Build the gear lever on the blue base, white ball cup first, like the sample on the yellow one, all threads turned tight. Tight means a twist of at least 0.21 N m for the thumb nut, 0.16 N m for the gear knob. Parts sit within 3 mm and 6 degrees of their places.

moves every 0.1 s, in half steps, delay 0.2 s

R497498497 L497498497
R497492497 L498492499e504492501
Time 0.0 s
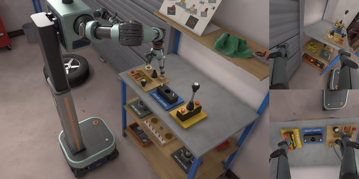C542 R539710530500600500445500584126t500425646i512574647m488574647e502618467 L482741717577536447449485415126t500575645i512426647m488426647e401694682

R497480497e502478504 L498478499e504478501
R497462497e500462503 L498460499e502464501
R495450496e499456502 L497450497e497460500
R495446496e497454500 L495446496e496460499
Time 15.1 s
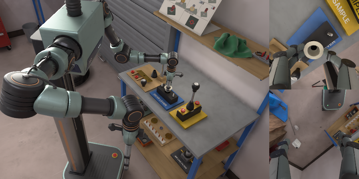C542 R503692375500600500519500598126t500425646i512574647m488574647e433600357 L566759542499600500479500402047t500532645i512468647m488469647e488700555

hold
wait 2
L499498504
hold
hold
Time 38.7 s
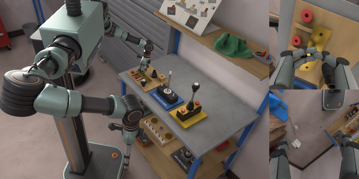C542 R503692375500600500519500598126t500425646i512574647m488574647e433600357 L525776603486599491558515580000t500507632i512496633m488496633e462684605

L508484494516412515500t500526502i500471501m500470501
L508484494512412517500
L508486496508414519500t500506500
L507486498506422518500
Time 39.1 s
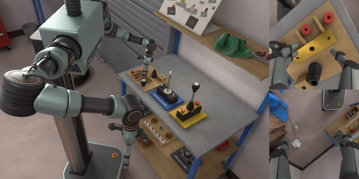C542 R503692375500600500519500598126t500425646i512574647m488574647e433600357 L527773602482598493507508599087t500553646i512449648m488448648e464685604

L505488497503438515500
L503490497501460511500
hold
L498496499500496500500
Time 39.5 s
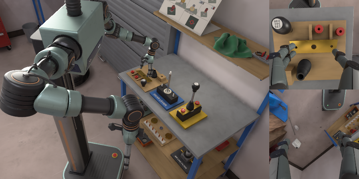C542 R503692375500600500519500598126t500425646i512574647m488574647e433600357 L529770601475596485452501588099t500558646i512443647m488442647e469685603

hold
L499498502
hold
Li500499500
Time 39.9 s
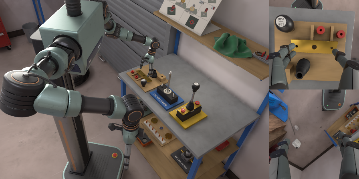C542 R503692375500600500519500598126t500425646i512574647m488574647e433600357 L529770601474595483446500584099t500559646i512443647m488442647e470685603

Lt500507499i500493499m500494499
Lt500520494i500479495m500480495
Lt500533487i500465488m500467489
Lt500535482i500464484m500466485
Lt500526484m500475487
Lt500514490i500486491m500484490
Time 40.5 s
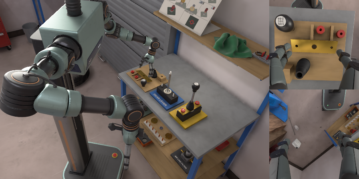C542 R503692375500600500519500598126t500425646i512574647m488574647e433600357 L529770601474595483446500584126t500575642i512425643m488425643e470685603

Lt500506495i500493495
hold
L497500500t500497503i500504503m500503502
L494512498t500495505i500506504m500506504
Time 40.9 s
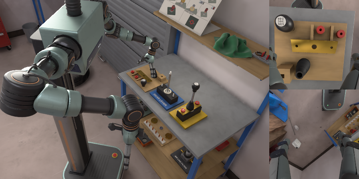C542 R503692375500600500519500598126t500425646i512574647m488574647e433600357 L529770601474595483446500584126t500600627i512400630m488400630e470685603

L491524495m500505503
L489532494t500495504i500505503m500504502
L488532495500498500500t500497502i500500501m500500499
L491530495t500492505i500505503m500504503
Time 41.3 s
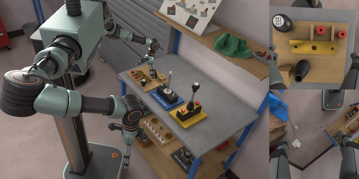C542 R503692375500600500519500598126t500425646i512574647m488574647e433600357 L528773600474595483446500584126t500598630i512403632m488403632e470686601

L493522496t500499501i500500499m500501501
L493518496t500495503i500504502m500504503
L494516498t500491505i500507504m500508505
L496510499t500502499i500500499m500501500
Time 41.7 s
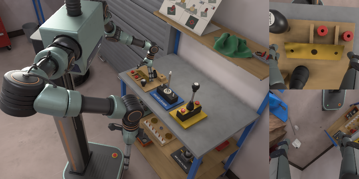C542 R503692375500600500519500598126t500425646i512574647m488574647e433600357 L527778599474595483445500584126t500593633i512406634m488405633e471689598

Li500499499
Lt500507495m500496497
Lt500503498i500498499
L497500500t500497503i500504503m500503502
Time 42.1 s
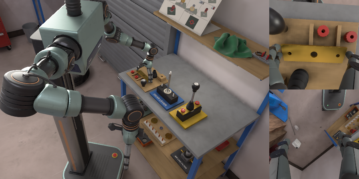C542 R503692375500600500519500598126t500425646i512574647m488574647e433600357 L526781599474595483445500584126t500592634i512409635m488409636e471690597

Lt500497503i500505504m500505503
L496502499t500495504
Lt500494504i500506504m500506504
Lt500494504i500506504
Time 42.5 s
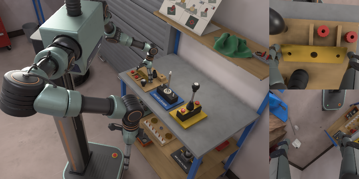C542 R503692375500600500519500598126t500425646i512574647m488574647e433600357 L526782599474595483445500584126t500593634i512408635m488408635e471690596

L499494502t500495504i500502501m500504503
L499488502t500497502i500504502m500501501
L497482503504500495500t500493503i500507503m500505502
L497476500507500488500t500489505i500511505m500509504
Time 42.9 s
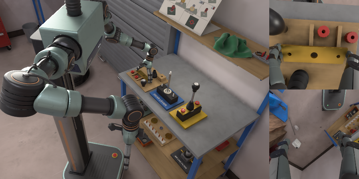C542 R503692375500600500519500598126t500425646i512574647m488574647e433600357 L526781599474595483445500584126t500589637i512413639m488413638e471690597

L496474499510500482500
L494476498510500482500t500494503i500506503m500504502
L496484499507500488500t500496502i500504502m500502501
Lt500492504i500508504m500507504
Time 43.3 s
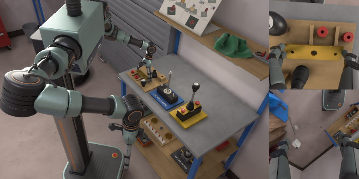C542 R503692375500600500519500598126t500425646i512574647m488574647e433600357 L526777599482598488445500584126t500580641i512421642m488419641e464687602

Lt500503500i500513504m500498501
Lt500502501m500498501
L500498500t500500501i500507501m500504503
Lt500495502i500505500m500505503
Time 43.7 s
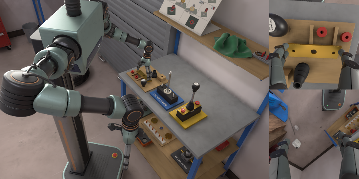C542 R503692375500600500519500598126t500425646i512574647m488574647e433600357 L526776599487599491445500584126t500574645i512428646m488423644e461685604

L497498500t500493501i500504500m500507503
Lt500495500i500504500m500506501
Lt500496500i500504500
Lt500496500i500504500m500505500
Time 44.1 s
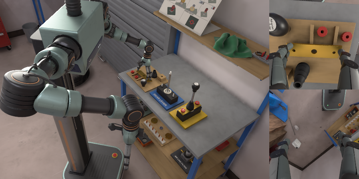C542 R503692375500600500519500598126t500425646i512574647m488574647e433600357 L526776599487599491445500584125t500573646i512437647m488425646e461685604

Lt500496500i500504500m500505500
Lt500496500i500504500m500505500
Lt500496500i500505500m500505500
Lt500496500i500505500m500505500
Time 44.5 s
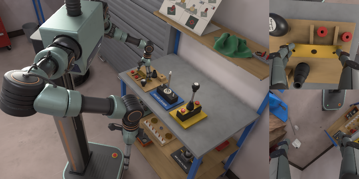C542 R503692375500600500519500598126t500425646i512574647m488574647e433600357 L526776599487599491445500584114t500568646i512442647m488432647e461685604

Lt500496500i500505500m500505500
Lt500497500i500505500m500504500
Lt500497500i500505500m500504500
Lt500496500i500505500m500505500
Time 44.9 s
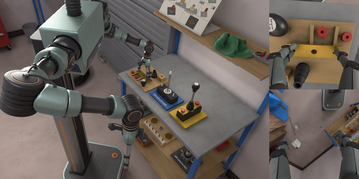C542 R503692375500600500519500598126t500425646i512574647m488574647e433600357 L526776599487599491445500584103t500563646i512447647m488438647e461685604

Lt500496500i500505500m500505500
Lt500496500i500505500m500505500
Lt500496500i500505500m500505500
Lt500496500i500505500m500505500
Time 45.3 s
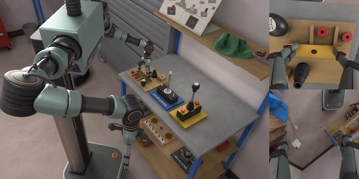C542 R503692375500600500519500598126t500425646i512574647m488574647e433600357 L526776599487599491445500584095t500559646i512452647m488442647e461685604

Lt500496500i500505500m500505500
Lt500495500i500505500m500505500
Lt500495500i500505500m500505500
Lt500495500i500505500m500505500
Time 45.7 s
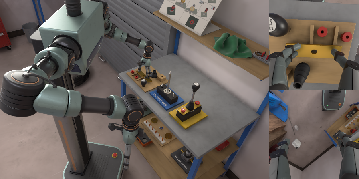C542 R503692375500600500519500598126t500425646i512574647m488574647e433600357 L526776599487599491445500584084t500554646i512458647m488449647e461685604

Lt500496500i500505500m500505500
Lt500503500i500486500m500495500
Lt500513500i500477500m500486500
Lt500521500i500471500m500481500
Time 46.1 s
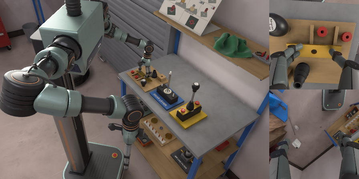C542 R503692375500600500519500598126t500425646i512574647m488574647e433600357 L526776599487599491445500584073t500549646i512463647m488454647e461685604

Lt500524499i500470498m500477500
Lt500525494i500471492m500475494
Lt500523489i500473488m500476491
Lt500526482i500474484m500474486
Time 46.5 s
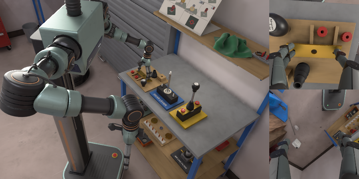C542 R503692375500600500519500598126t500425646i512574647m488574647e433600357 L526776599487599491445500584115t500567646i512435647m488436647e461685604

Lt500520485i500480487m500476485
Lt500513489i500487491
Lt500506494
L497500500t500498502i500505503m500504502
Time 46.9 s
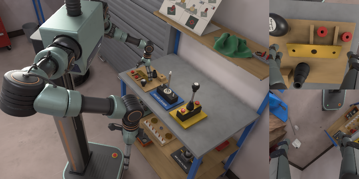C542 R503692375500600500519500598126t500425646i512574647m488574647e433600357 L526776599487599491445500584126t500596631i512404633m488406635e461685604

L499506502496500505500t500496504
L499514502494500508500t500495504
L502518501494500511500
L500518503493500512500t500494504i500505504m500506504
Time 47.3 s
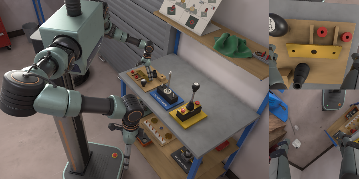C542 R503692375500600500519500598126t500425646i512574647m488574647e433600357 L526776599485598490445501584126t500599629i512403632m488403632e462686603

L502518501493500512500t500499501i500501500m500501500
L500516500492500509500
L498508499495500506500m500498499
hold
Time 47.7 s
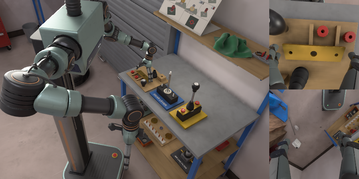C542 R503692375500600500519500598126t500425646i512574647m488574647e433600357 L526780599478596485445501583126t500595632i512407634m488407634e468689598

L497498500
hold
Lt500496504i500505504m500504502
Lt500489508m500511507
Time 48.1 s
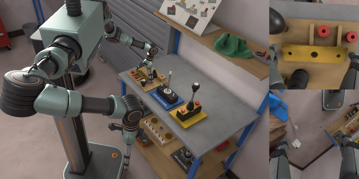C542 R503692375500600500519500598126t500425646i512574647m488574647e433600357 L526782599474595482445501583126t500595632i512407634m488405633e471690597

Lt500489508i500505504m500511507
Lt500493505i500506504m500506504
Lt500499500i500503502m500501500
Lt500496502m500502501
